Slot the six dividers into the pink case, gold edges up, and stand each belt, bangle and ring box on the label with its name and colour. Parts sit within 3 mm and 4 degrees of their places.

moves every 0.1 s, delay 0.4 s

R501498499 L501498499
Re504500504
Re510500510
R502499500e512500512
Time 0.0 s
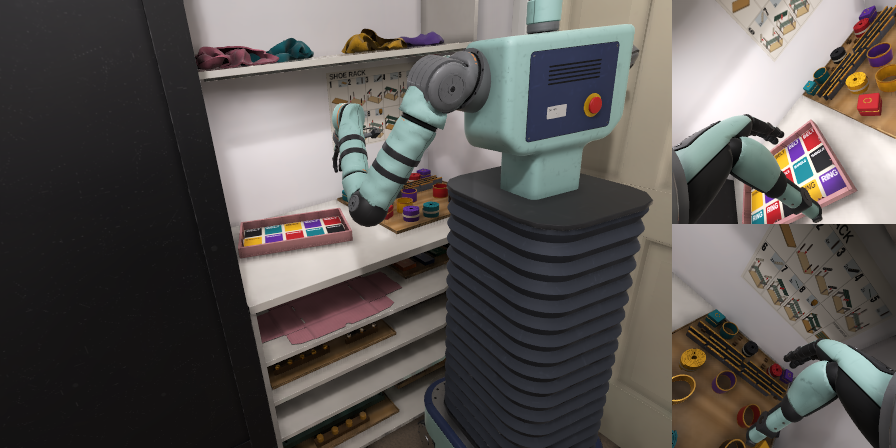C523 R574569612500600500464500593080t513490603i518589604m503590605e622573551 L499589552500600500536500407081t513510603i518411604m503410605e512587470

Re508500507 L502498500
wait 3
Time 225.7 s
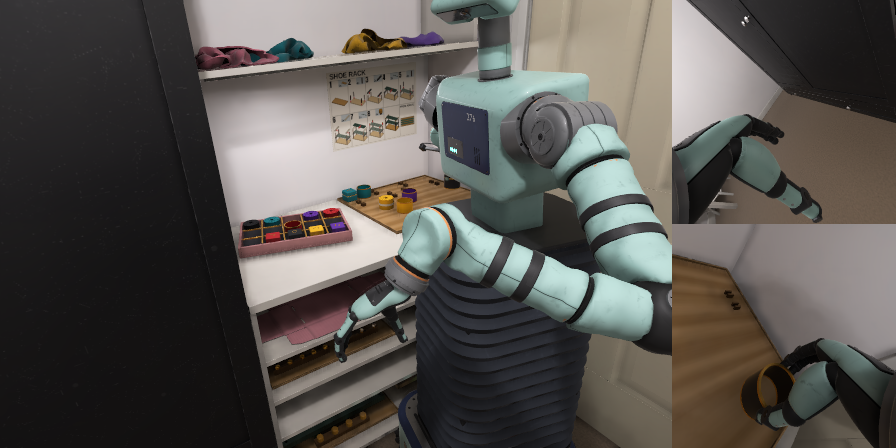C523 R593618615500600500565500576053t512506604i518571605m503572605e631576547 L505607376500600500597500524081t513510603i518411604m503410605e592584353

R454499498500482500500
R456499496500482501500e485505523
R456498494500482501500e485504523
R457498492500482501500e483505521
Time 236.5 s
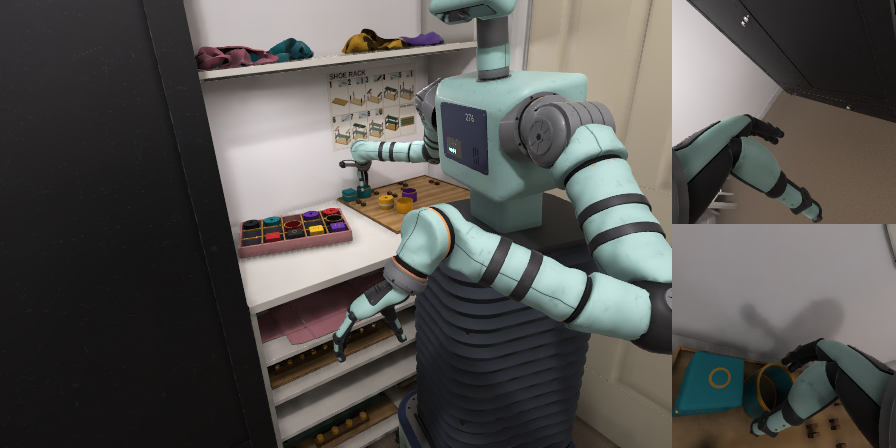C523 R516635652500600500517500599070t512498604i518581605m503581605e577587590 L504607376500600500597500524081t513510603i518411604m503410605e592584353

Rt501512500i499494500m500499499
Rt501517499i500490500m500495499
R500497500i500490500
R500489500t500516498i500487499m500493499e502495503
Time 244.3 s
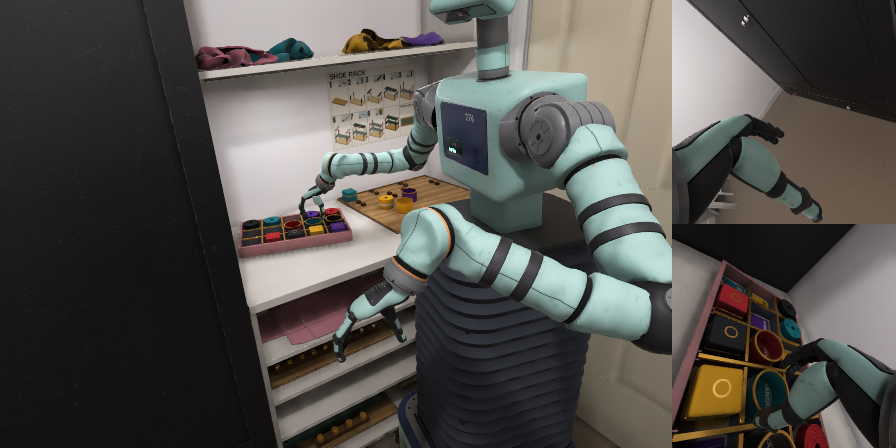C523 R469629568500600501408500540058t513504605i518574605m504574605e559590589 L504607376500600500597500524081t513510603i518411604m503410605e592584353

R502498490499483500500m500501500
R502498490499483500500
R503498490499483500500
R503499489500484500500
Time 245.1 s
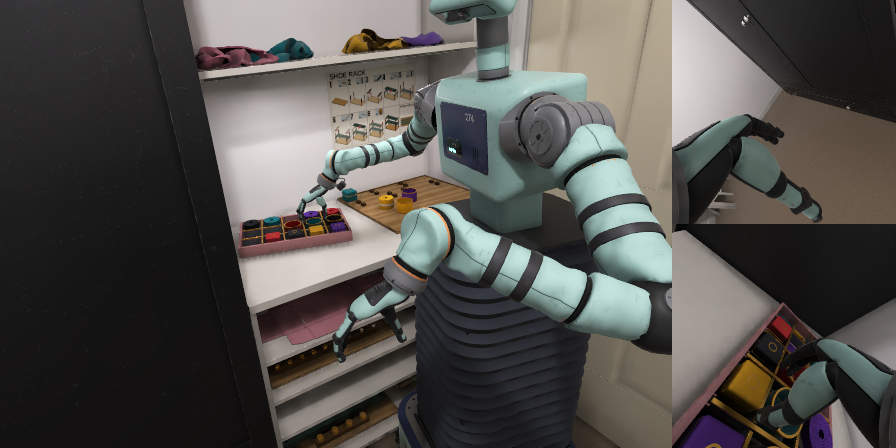C523 R471628559500600501401500489055t513506605i518574605m504574605e559580597 L504607376500600500597500524081t513510603i518411604m503410605e592584353

R502499498500499500500
hold
hold
R501503501500503500500
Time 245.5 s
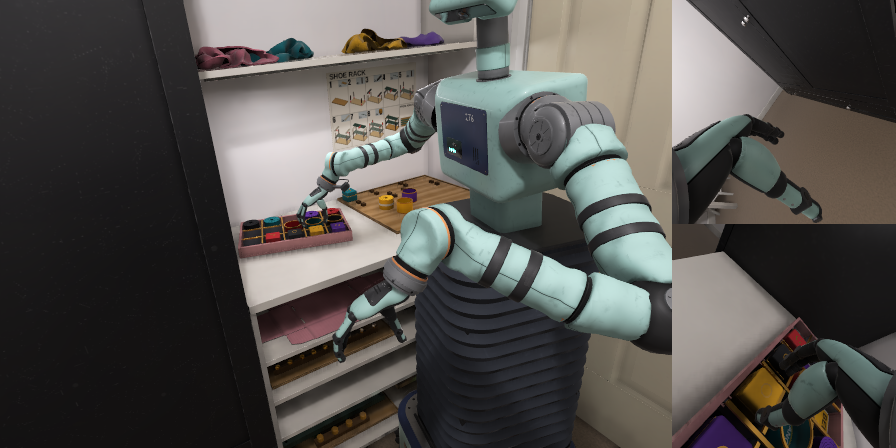C523 R471630555500600500403500476055t513506605i518574605m504574605e557578597 L504607376500600500597500524081t513510603i518411604m503410605e592584353

R501508500499506500500
R501509500
R501509500500502500500
R501506500
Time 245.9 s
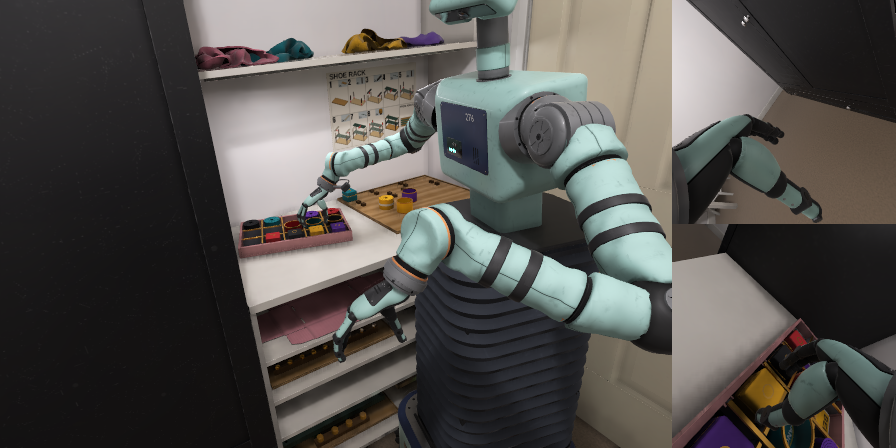C523 R472630555500600500403500477055t513506605i518574605m504574605e558579597 L504607376500600500597500524081t513510603i518411604m503410605e592584353

hold
hold
hold
Rt500505500i500494500m500494500
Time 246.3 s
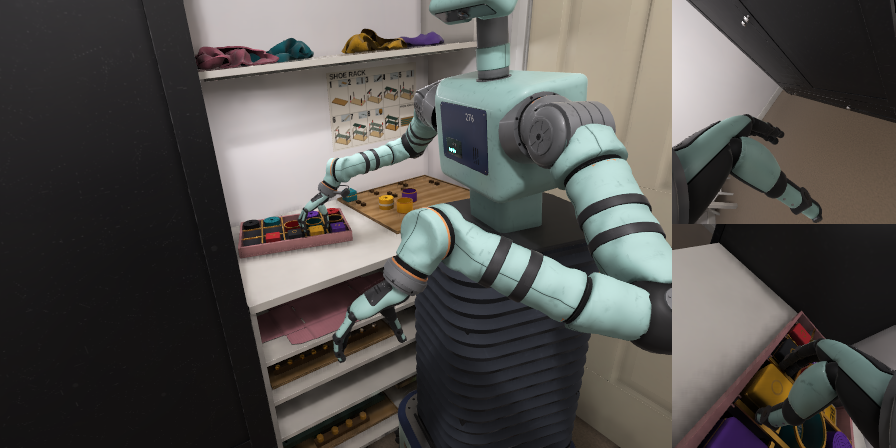C523 R472634555500600500402500481055t513506605i518574605m504574605e559583595 L504607376500600500597500524081t513510603i518411604m503410605e592584353

Rt500511500i500489500m500489500
Rt500512500i500488500m500488500
R501499500t500501500i500499500m500499500
Rt500508499i500497499m500500499
Rt501516498i499492499m500498499
Rt501519496i499489498m500495498
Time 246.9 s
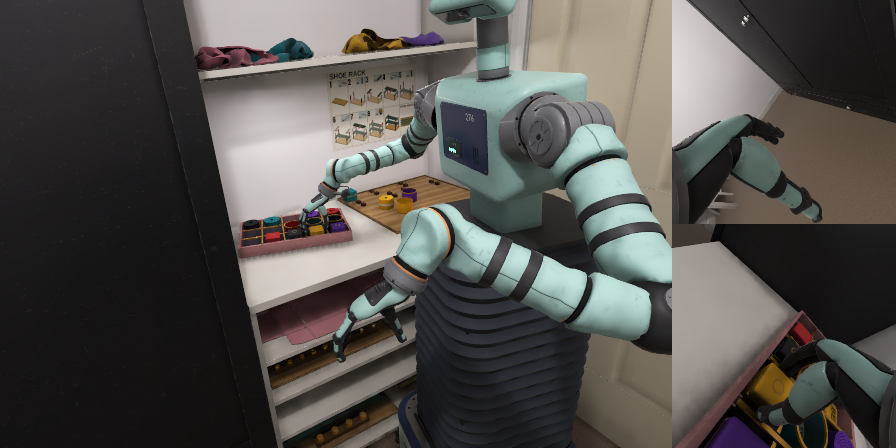C523 R472634555500600500402500481043t513511605i518567605m504567605e559583595 L504607376500600500597500524081t513510603i518411604m503410605e592584353

Rm500494499
Rt501519496i500486497m500491498
Ri500486498
R501497500m500492499
R501494500
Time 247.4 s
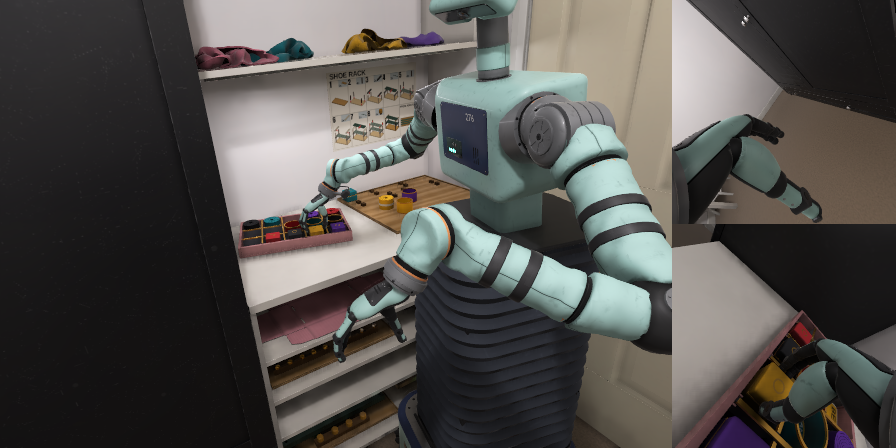C523 R472635555500600500402500481041t513513604i517567605m503567605e559583595 L504607376500600500597500524081t513510603i518411604m503410605e592584353

R501494500
R501496500
hold
hold
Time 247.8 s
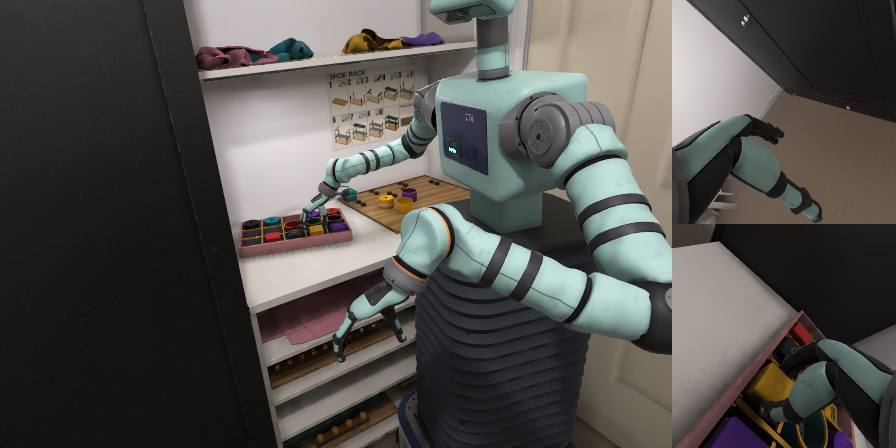C523 R472634555500600500402500481041t513513604i518566605m503566605e558582595 L504607376500600500597500524081t513510603i518411604m503410605e592584353

R501500500501501501500
R501502500502502501500
hold
hold
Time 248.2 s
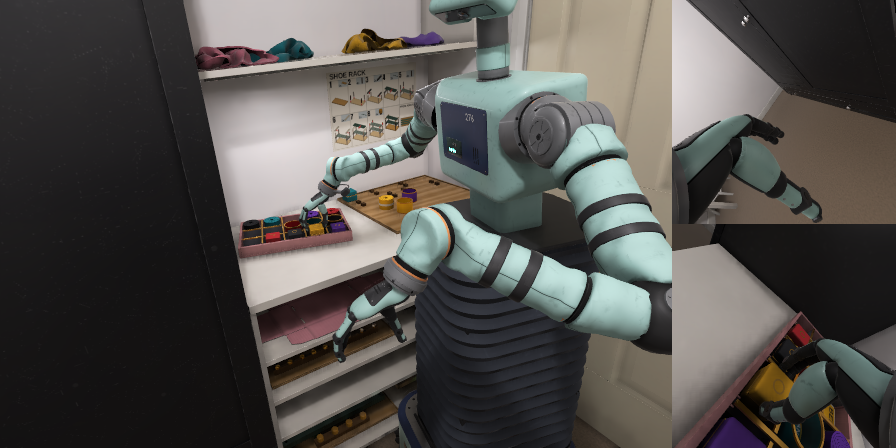C523 R472633555500600500402500481041t513513604i518566605m503566605e558582595 L504607376500600500597500524081t513510603i518411604m503410605e592584353

hold
R501499499t501510499i500493499m500496499
R501500499t499500500i500499500m500499500
Rt500499500i500501500m500501500
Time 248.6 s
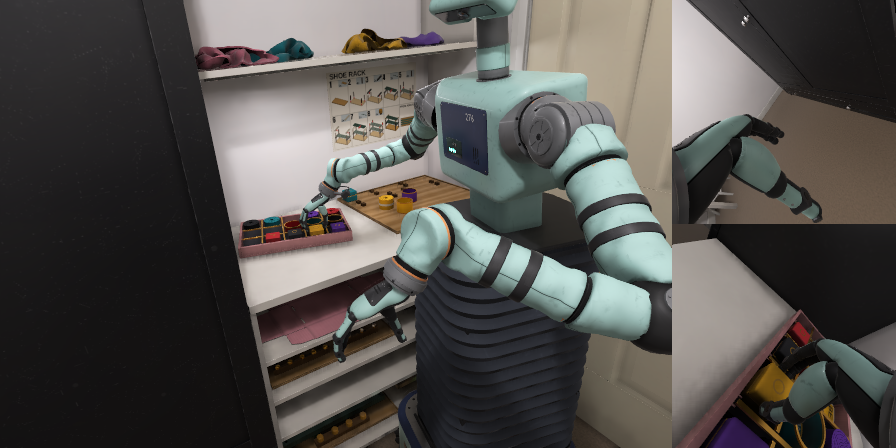C523 R472634555499600501401500483041t513513604i518566605m503566605e559583595 L504607376500600500597500524081t513510603i518411604m503410605e592584353

Rt500499500i500502500m500502500
Rt500499500i500503500m500503500
R501498500t500498500i500503500m500503500
R501494500t500495500i500505500m500505500
R501490500t500496500
R501488500m500502500
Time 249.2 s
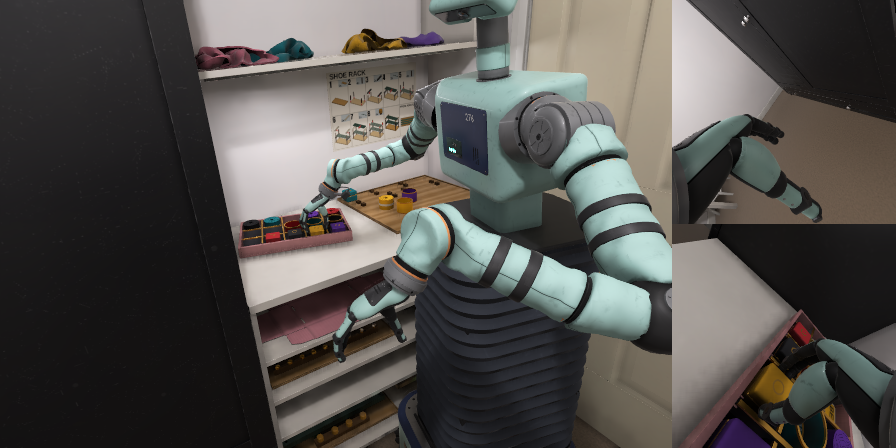C523 R472634554500600501401500483045t512510605i518568605m503568605e559584594 L504607376500600500597500524081t513510603i518411604m503410605e592584353

R501488500
R501492500
hold
hold
